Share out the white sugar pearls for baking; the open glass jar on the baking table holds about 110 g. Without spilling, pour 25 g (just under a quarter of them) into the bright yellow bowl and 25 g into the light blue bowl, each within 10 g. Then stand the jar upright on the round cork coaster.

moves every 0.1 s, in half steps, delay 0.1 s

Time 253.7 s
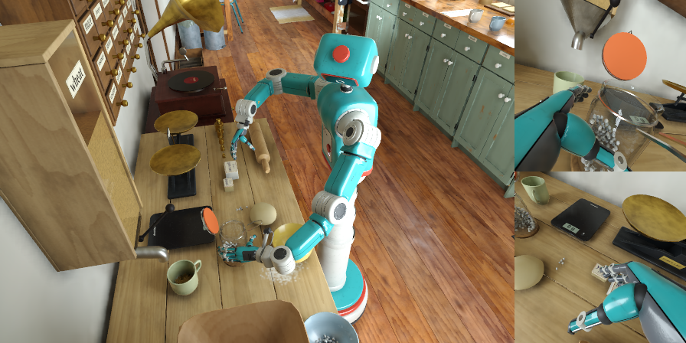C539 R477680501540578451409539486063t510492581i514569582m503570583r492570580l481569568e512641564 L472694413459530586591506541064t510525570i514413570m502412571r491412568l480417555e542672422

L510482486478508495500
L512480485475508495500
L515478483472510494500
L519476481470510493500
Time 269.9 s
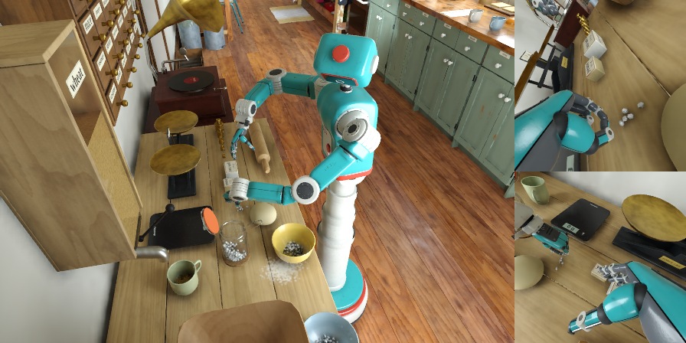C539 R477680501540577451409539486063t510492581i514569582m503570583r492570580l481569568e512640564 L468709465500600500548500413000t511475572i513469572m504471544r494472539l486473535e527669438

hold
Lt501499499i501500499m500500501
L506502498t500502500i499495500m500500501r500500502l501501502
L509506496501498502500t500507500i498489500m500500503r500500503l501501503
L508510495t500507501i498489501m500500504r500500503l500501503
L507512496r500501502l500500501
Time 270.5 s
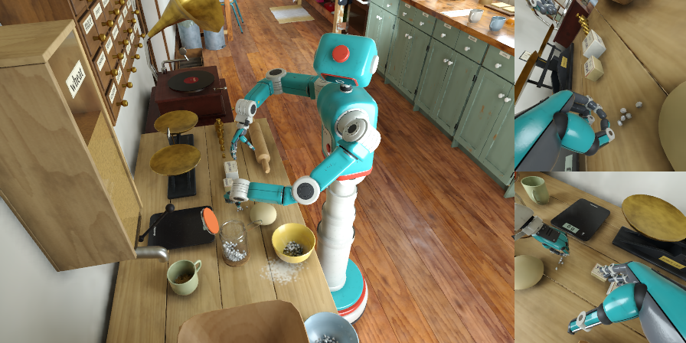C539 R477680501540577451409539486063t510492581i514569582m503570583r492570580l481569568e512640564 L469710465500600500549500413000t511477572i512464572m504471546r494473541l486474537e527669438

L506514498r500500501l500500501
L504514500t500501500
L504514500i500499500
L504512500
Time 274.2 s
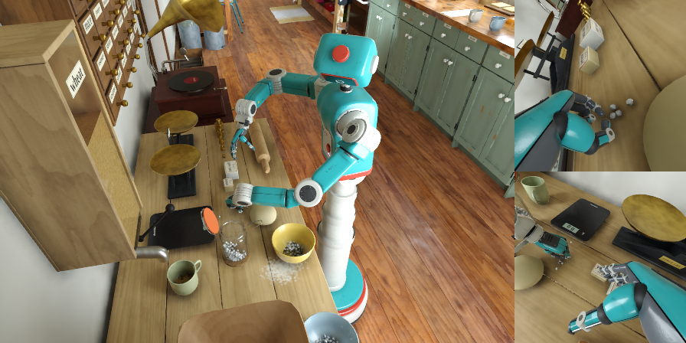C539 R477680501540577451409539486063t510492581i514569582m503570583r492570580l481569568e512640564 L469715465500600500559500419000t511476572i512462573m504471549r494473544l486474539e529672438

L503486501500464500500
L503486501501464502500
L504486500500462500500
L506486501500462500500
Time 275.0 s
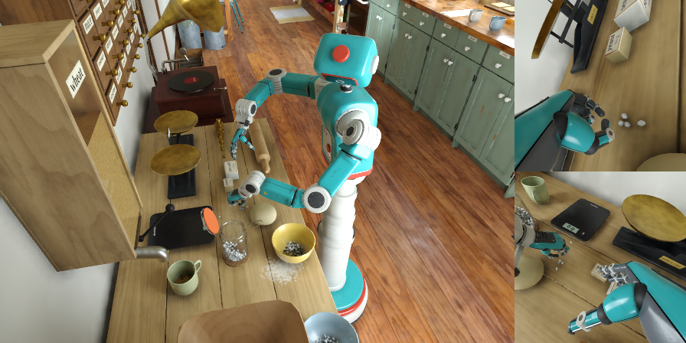C539 R477680501540577451409539486063t510492581i514569582m503570583r492570580l481569568e512640564 L470710465500600500592500460000t511476572i512462573m504471549r494473544l486474539e535677437

L509492506500462500500
L510494508500464500500
L510494508501464502500
L508496509500468500500
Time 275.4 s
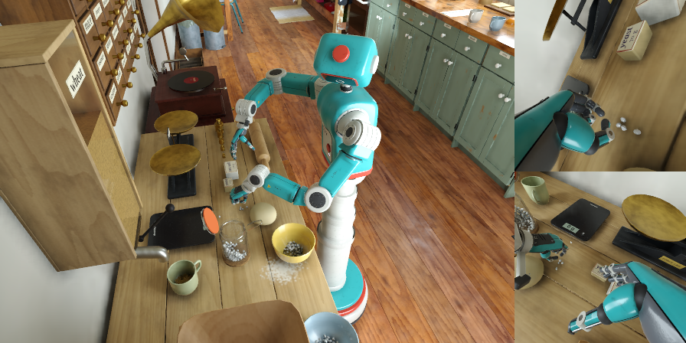C539 R477680501540577451409539486063t510492581i514569582m503570583r492570580l481569568e512641564 L471708467500600500599500486000t511476572i512462573m504471549r494473544l486474539e537679440

L507498507500472500500e495500510
L508498505500478500500e494496502
L507498503500484500500e494496502
L506498501500490500500
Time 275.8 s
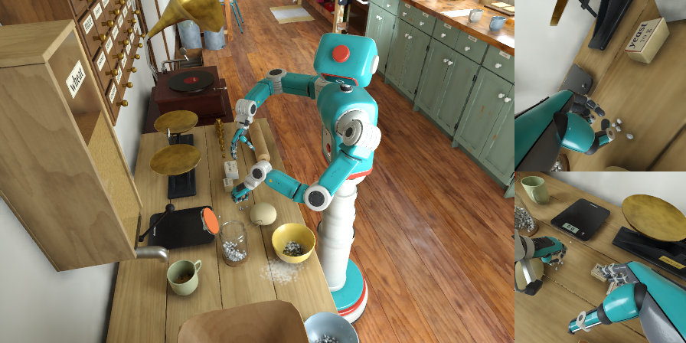C539 R477679501540577451409539486063t510492581i514569582m503570583r492570580l481569568e512641564 L472708468500600500600500505000t511476572i512462573m504471549r494473544l486474539e538680443

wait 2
L502498499
hold
Lt500501500i500499501
Lt500505504i499492506m499501506
Lt500514509i499482510m499493521
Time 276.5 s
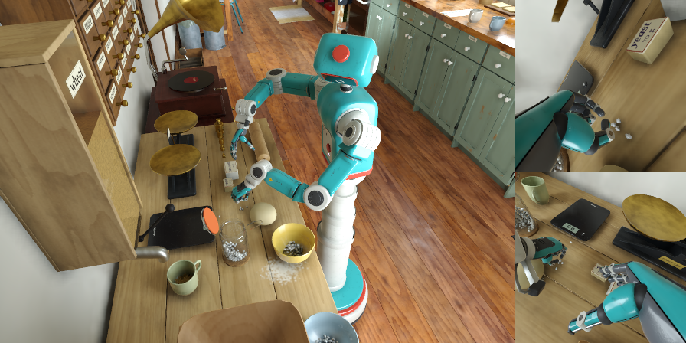C539 R477680501540577451409539486063t510492581i514569582m503570583r492570580l481569568e512641564 L473708469500600500600500508000t511476572i512461573m504471549r494473544l486474539e537680443

Lt499526509i501474508m499474531
Lt499524505i504478503m500460526
Li504490499m501466512
Lt500508499i503496499m501483503
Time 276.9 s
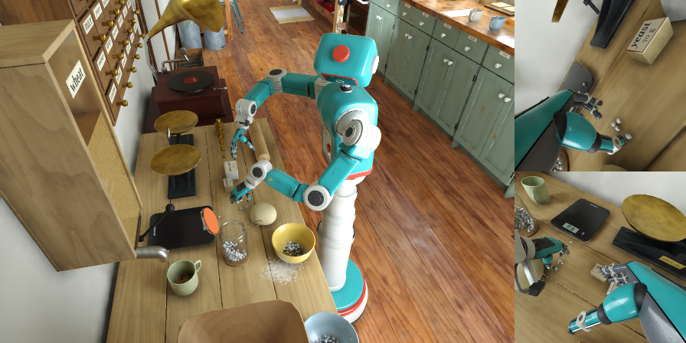C539 R477680501540577451409539486063t510492581i514569582m503570583r492570580l481569568e512640564 L473708469500600500600500508048t510499583i512435583m503449581r494473544l486474539e537680443

Lt500504499m501493499
Lm500497500
Lt500487500i500510500m500511499
L501500497m500512500
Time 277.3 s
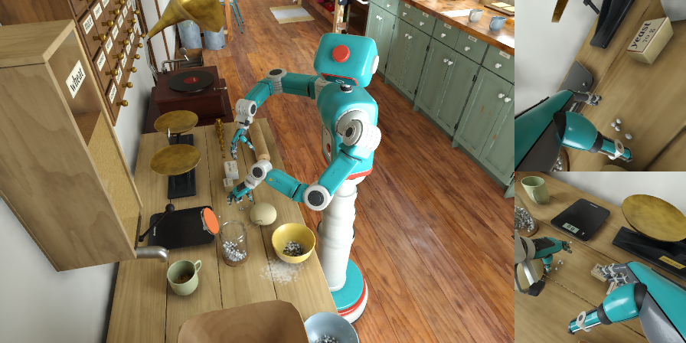C539 R477680501540577451409539486063t510492581i514569582m503570583r492570580l481569568e512640564 L473708469500600500600500508064t510507581i515431582m504431583r494473544l486474539e537680443

L501502497t500488500i500511500m500511500
L501502497t500489500i500510500m500512500
L502502496t500487500i500511500m500512500
L502502496i500511500m500512500
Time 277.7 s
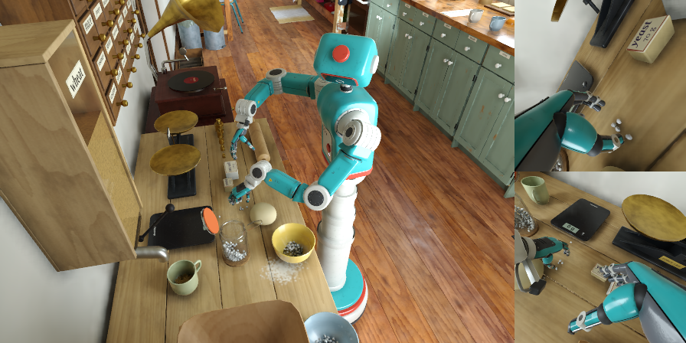C539 R477680501540577451409539486063t510492581i514569582m503570583r492570580l481569568e512641564 L472708468500600500600500508037t510492582i515445583m504445583r494473544l486474539e537680443

Lt500495500i500506500m500505500
L502502499i500502500
L502502499t500493499i500504499m500503499r500500499
L503502501t500498500i500502500m500502500r500501500
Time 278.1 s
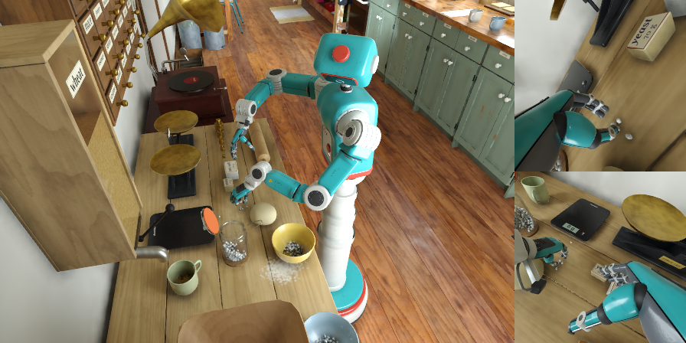C539 R477680501540577451409539486063t510492581i514569582m503570583r492570580l481569568e512640564 L472709468500600500600500508018t510483582i515455583m504455583r494473544l486474539e537680443

L504504500t500496499i500504499m500503499
L503504498t500502500i501500500m500500501r500500501
L502504499m500499500
L502504499i500499500m500499500
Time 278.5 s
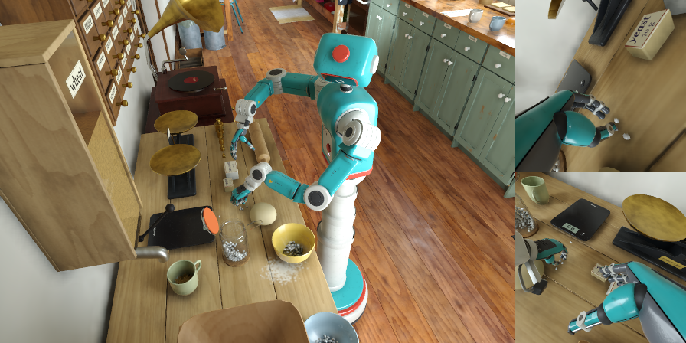C539 R477680501540577451409539486063t510492581i514569582m503570583r492570580l481569568e512641564 L472710468500600500600500508011t510479582i515458582m504458582r494474544l486474539e538680443

L502504499
L504504500
L504504500
L503504498
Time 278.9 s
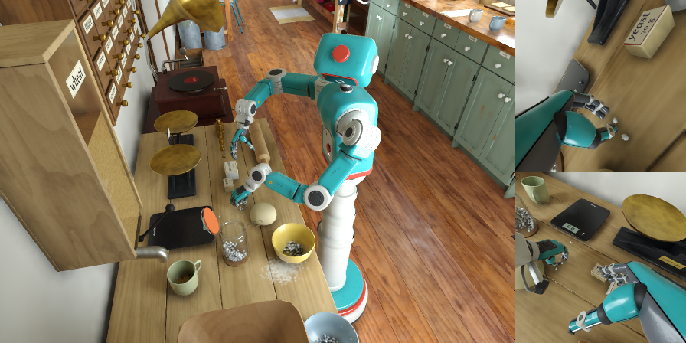C539 R477680501540577451409539486063t510492581i514569582m503570583r492570580l481569568e512640564 L472711468500600500600500508014t510481582i516458582m504457582r494473544l486474539e538680443

L502506499
L502506499
L503506501
L504506500
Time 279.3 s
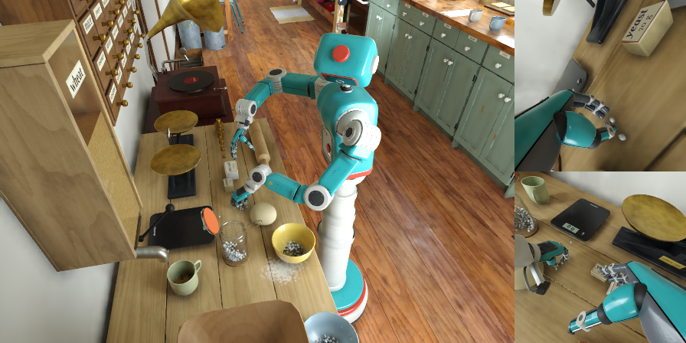C539 R477680501540577451409539486063t510492581i514569582m503570583r492570580l481569568e512641564 L472713468500600500600500508014t510481582i515458582m504457582r494473544l486474539e538681444

L503506498
L503504498
L502504499
hold
